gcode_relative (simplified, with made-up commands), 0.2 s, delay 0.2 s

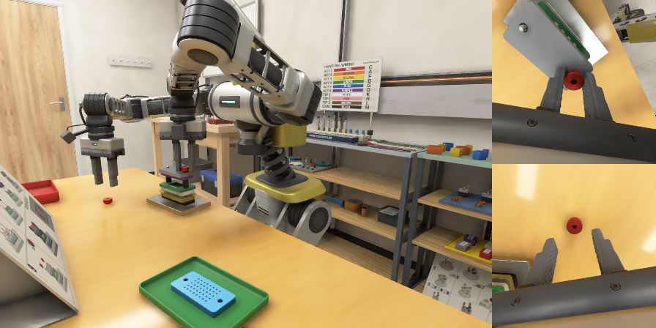R 436 -122 66, 0 0 -100, 57 -82 0, 45. L 261 27 115, 0 0 -100, -79 62 0, 24. Base. Camera 531 752 290, -52 -82 -22, -84 54 0

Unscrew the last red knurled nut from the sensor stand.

T2 G91 G1 X0.0 Y0.3 Z-0.5 A-0.1 B-0.1 C-24.1 S37.7
